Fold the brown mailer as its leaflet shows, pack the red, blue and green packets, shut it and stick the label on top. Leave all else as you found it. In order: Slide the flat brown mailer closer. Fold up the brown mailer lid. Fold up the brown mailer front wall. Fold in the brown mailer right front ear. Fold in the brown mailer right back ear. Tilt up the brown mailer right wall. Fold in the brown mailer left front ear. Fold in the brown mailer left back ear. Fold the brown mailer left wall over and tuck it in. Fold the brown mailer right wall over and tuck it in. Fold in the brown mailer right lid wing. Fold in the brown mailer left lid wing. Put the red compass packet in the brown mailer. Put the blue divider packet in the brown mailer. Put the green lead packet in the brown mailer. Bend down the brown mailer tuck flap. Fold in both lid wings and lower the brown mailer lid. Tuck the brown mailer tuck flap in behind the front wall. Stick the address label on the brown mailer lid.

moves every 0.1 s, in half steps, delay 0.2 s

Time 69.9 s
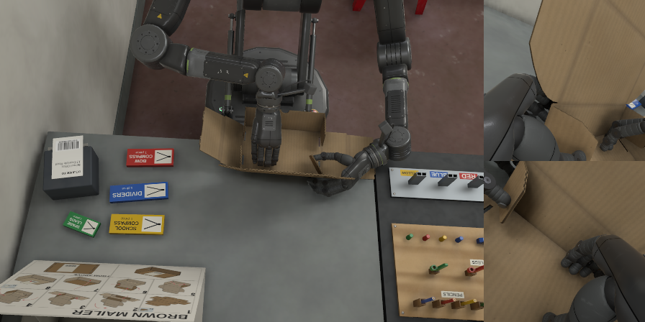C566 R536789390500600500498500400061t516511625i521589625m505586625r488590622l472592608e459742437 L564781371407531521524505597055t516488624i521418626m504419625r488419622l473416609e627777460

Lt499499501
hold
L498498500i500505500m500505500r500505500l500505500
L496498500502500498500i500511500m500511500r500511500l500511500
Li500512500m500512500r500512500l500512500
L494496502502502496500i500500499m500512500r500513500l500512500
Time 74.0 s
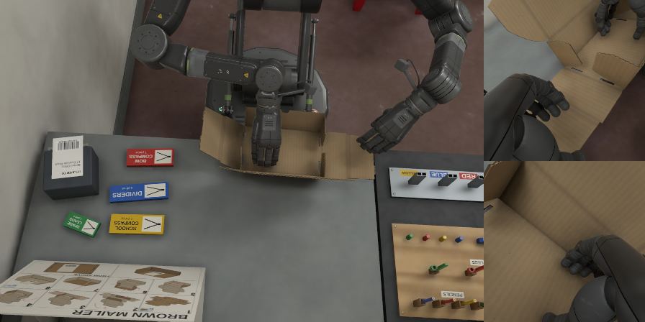C566 R536789390500600500498500400061t515511625i521589625m505586625r488590622l472592608e459742437 L603781401472595516562505578054t515487625i521419625m504419625r487418621l473416609e665758478

L536520577484510473500
L524514556490508479500
L514508531495504488500
L505504512498502494500
hold
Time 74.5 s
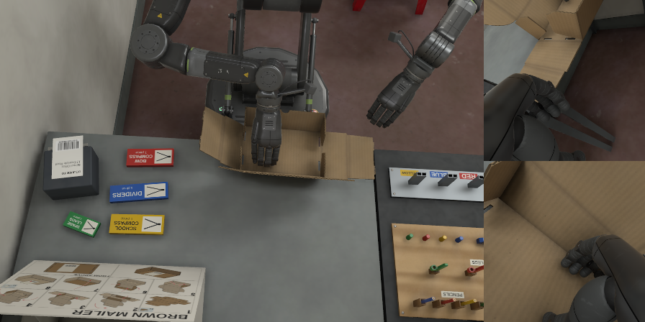C566 R536789390500600500498500400061t516512625i521589625m505587625r488590622l472592608e459742437 L614787421498600501570501572054t515487625i521419625m504419625r487418621l473416609e676745500

hold
hold
hold
Lt500486500i500489500m500510501r500511500l499510501
Lt499479500i500487500m499509502r498511501l499515501
Lt502467493i501484498m500515495r499515497l499515501
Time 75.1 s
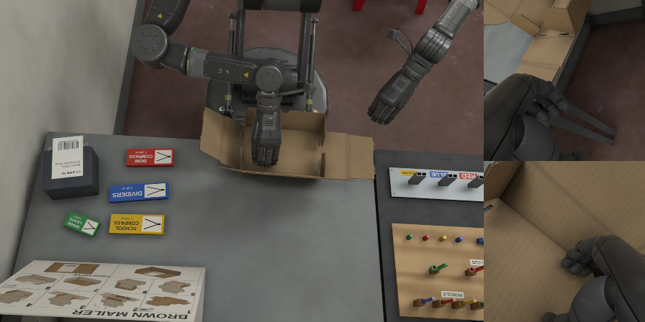C566 R536789390500600500498500400061t516512625i521589625m505587625r488590622l472592608e459742437 L615787422500600500570500571054t515487625i521419625m504419625r487418621l473416609e677744501

Lt505463486i502484497m501515495r500515496l500515499
Lt507465482i502484496m501515494r501515495l502514498
Lt507470477i502484495m501514493r502514494l504513497
Lt507476477i502485494m500513492r502513493l505512496
Lt505482480i502485492m500513491r502513492l505512495
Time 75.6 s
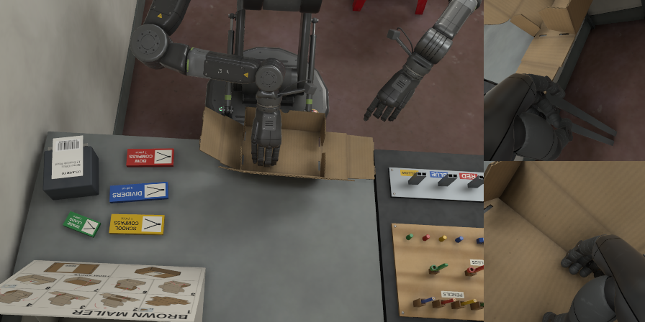C566 R536789390500600500498500400061t516512625i521589625m505587625r488590622l472592608e459742437 L615787422500600500570500571011t519443613i523395623m505440621r487440618l472439610e677744501

Li501486492m500512491r501512492l504512494
Li501487491m500511490r501511491l504511493
Lt500498499i501488490m499510489r501510490l504510493
Lt500500499i501490491m501509489r500510490l504510492
L498502500t504501500i501490490m501508489r502509489l506509492
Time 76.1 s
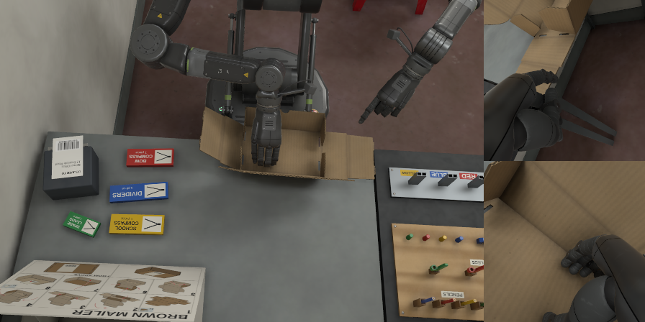C566 R536789390500600500498500400061t516512625i521589625m505587625r488590622l472592608e459742437 L615787422500600500570500571000t526417588i525372612m505460607r489460606l479457602e677744501

L497516510500494500500i501491491m501507488r502508489l507505493
L493534519500486500500m500505489r502507488l506503493
L488556521498482502500t499500500m500503491r501506489l504502495
L487572515498480502500t497499500m500500494r500504491l503501496
L488566505498484500500m500499495r500502493l504501496
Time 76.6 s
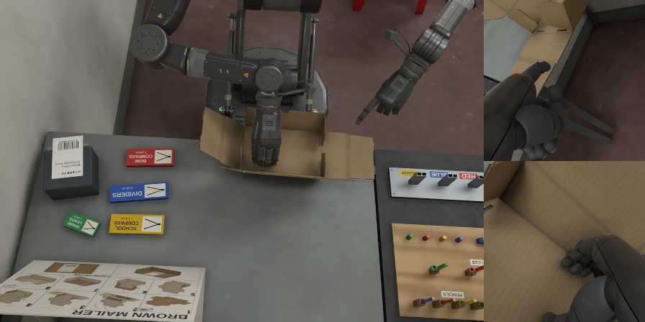C566 R536789390500600500498500400061t515512625i521589625m505587625r488590622l472592608e459742437 L614791424500600500567500574000t530417587i527357597m506472589r492473590l482471590e676747505

L490548493498488500500t497500500m500498495r500500494l503500496
L490524469498490500500t498500500m500498495r500499495l503500496
L490504449500492500500t499500500m500498496r499499495l503500496
L492486449m500498496r499499495l502500496
L495474463502498498500m500498496r499499495l502500496
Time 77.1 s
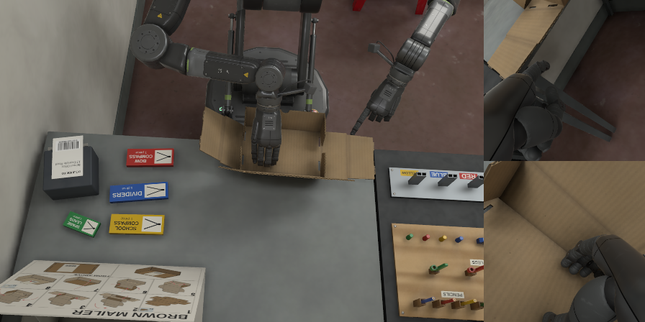C566 R536789390500600500498500400061t516512625i521589625m505587625r488590622l472592608e459742437 L612805424499600498556502583000t526416587i527356597m506471579r492476579l483473584e668758509

L496452480502502498500m500498496r500498496l502500496
L493432487502506498500m500498496r500498496l502500496e513486465
L487422489500512500500m500497496r500498496l502500496
L479422484500520500500i499499498m500497496r499498496l502499496
L467430479500528500500i498499498m500497496r499498496l502499496
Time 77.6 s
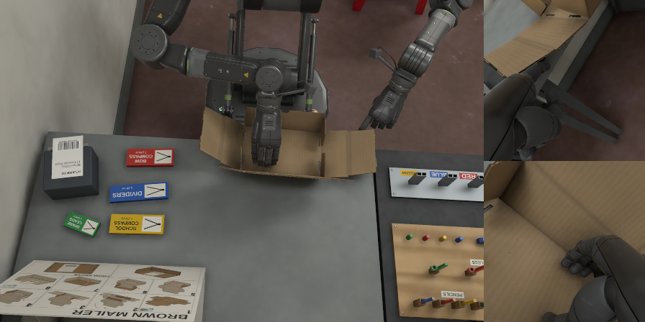C566 R536789390500600500498500400061t516512625i521589625m505587625r488590622l472592608e459742437 L611798416500600500555500583000t526416587i527357597m506468574r492474572l482473579e668759498

L454440474500532500500i498498497m500497496r499497497l502499496
L438458475502532500500m500497497r499497497l502499496
L431472479502530500500i501498499m500497497r499497497l501499496
L445486484500524502500i504500501m500497497r499497497l501499496
L471496488498516502500i506501502r499497497l501499496
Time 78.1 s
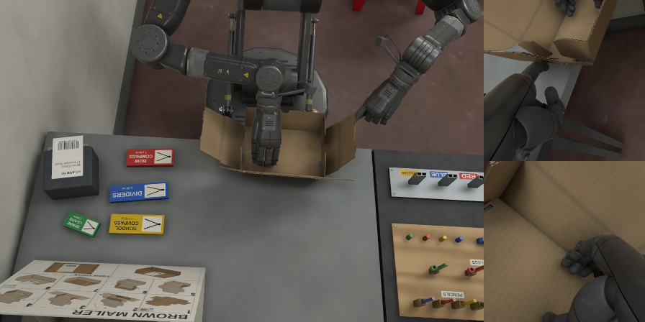C566 R536789390500600500498500400061t515512625i521589625m505587625r488590622l472592608e459742437 L601780410500600500574500567000t526416587i524357596m505463567r491469565l483472573e667757481

L517504491498512504500i507501501r500497497l501499496
L557508490498512504500i508501500r500497497l501499496
L585506486495514508500i505496494r500497498l501498496e535474543
L596504481495518510500i500496494l500498497e529476540
L604500474493524514500i495495494l500498497e522478526
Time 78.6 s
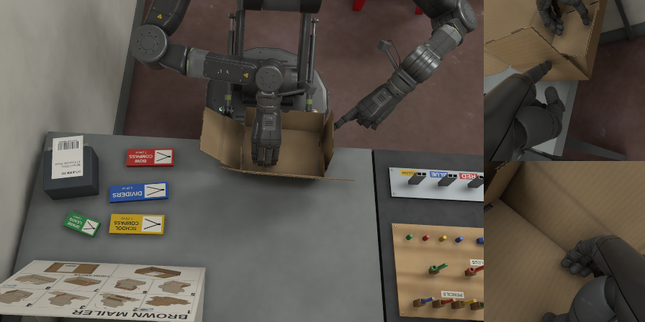C566 R536789390500600500498500400061t516511625i521589625m505586625r488590622l472592608e459742437 L597779407499600499583502556000t526416587i530357598m505460564r491465561l482471567e666757476

L607496468493526515500i495496495l500498497e513484509
L586496474493522514500i497497496l500498496
L564494481493518510500i499499498
L533496490l500498497
L510498497500504500500l500498497
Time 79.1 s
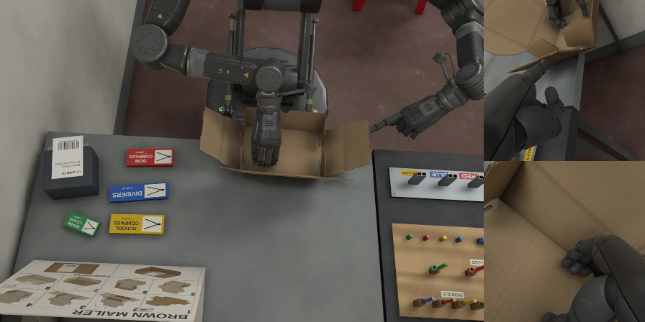C566 R536789390500600500498500400061t515511625i521589625m504586625r488590622l472592608e459742437 L625780400485599495592516537000t526416587i527354594m505460564r491462559l481468561e670752482

L498498500l500498497
Ll499498497
L496498500t496515517i498508509m500502516r500503515l500501511
L492494493500506504500t490559536i494546528m499481552r498485551l498488540
L487490487499512510500t489563534i494548527m499463559r497461560l493456551
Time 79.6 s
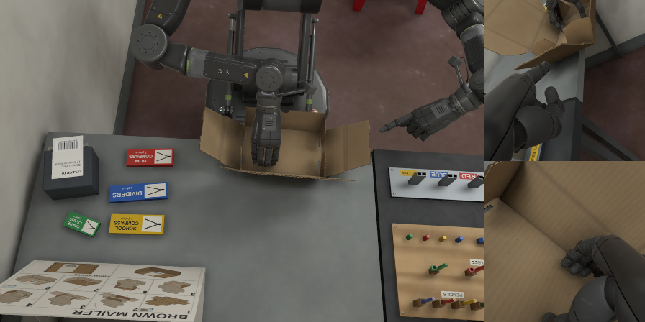C566 R536789390500600500498500400061t515511625i521589625m505586625r488590622l472592608e459742437 L629779399483598494593518532000t526416587i527356597m505460564r491462559l480465557e670752481

L482484479497520518500i496538516r497458544
L476478472496528522500i499520503
L474476468496530524500t499512500i500513500
L472478468496530526500t500504500i500511500
L466488471496528526500t500504500i500512500
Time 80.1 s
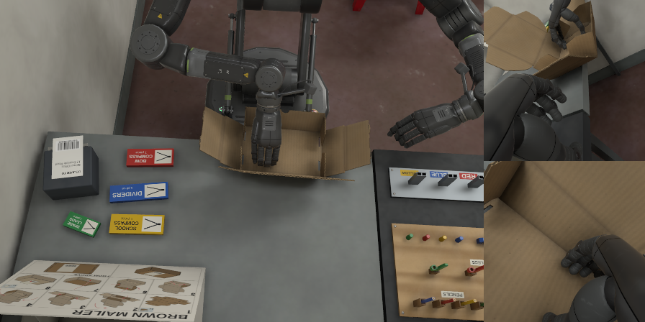C566 R536789390500600500498500400061t515511625i521589625m505586625r488590622l472592608e459742437 L626776395471596496594529519048t515479624i521407626m504426625r488426621l473424610e666754472

L462500477496526522500t500498500i500505500
L465508485499518516500i500505500
L476510494499510508500i500501500m500501500
L488506499500504504500t500492499i500504499m500503499
L492502501t500499500i500501500m500501500
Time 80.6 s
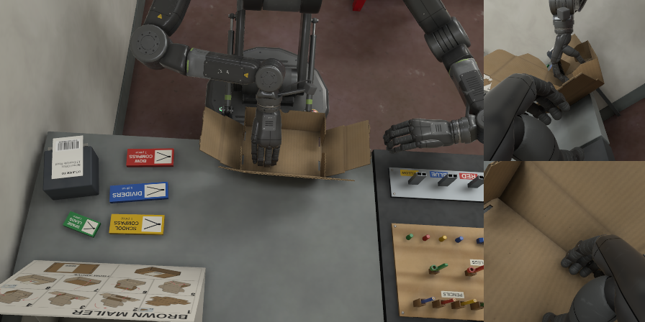C566 R536789390500600500498500400061t515511625i521589625m505586625r488590622l472592608e459742437 L617774388452588502587548496046t515483624i521421625m504424625r487424622l473422609e655756457

L480502502i500502500m500499500
L462504505500500496500
L441496506501500490500
L431482507499500484500
L427470507497500482500
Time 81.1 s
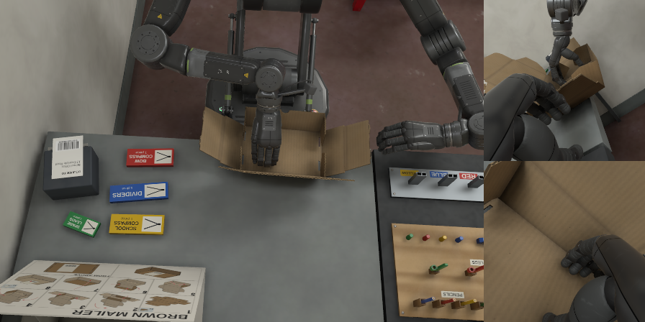C566 R536789390500600500498500400061t515511625i521589625m505586625r488590622l472592608e459742437 L611776389451587503587549495042t515481624i521424625m504425625r487424622l473422609e653758457

L427466507498500480500
L429466507499500484500m499500500
L429468507499500490500
L431474507498500494500
L431480507500500494500
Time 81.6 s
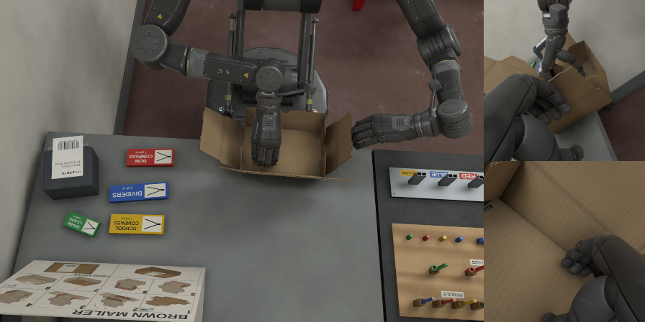C566 R536789390500600500498500400061t515511625i521589625m505586625r488590622l472592608e459742437 L596770390464593502593536494042t515481624i521425625m504425625r487424622l473422609e650758453

L435490507
L439496505
L447502506
L451508506
R498514506 L458514505m501497500
